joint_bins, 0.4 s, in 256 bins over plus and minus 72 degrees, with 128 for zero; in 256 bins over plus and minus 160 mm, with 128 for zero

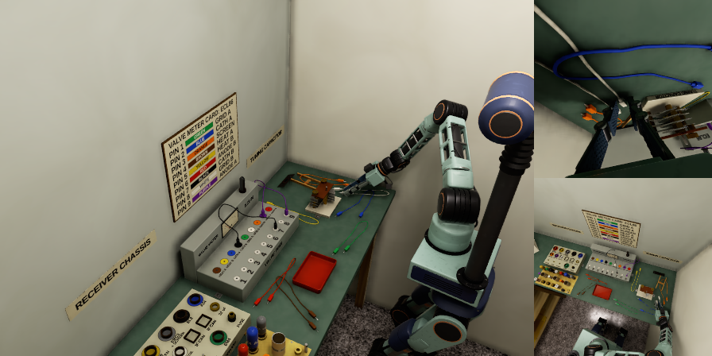R joints 66 59 20 98 65 31 43, 527 -315 24, 66 26 -71, -36 93 1, 23. Torso joints 379. Base. Camera -104 1265 1226, 47 -68 -56, -83 -56 0

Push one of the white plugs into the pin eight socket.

128 128 128 128 128 128 128 0 128 128 128 128
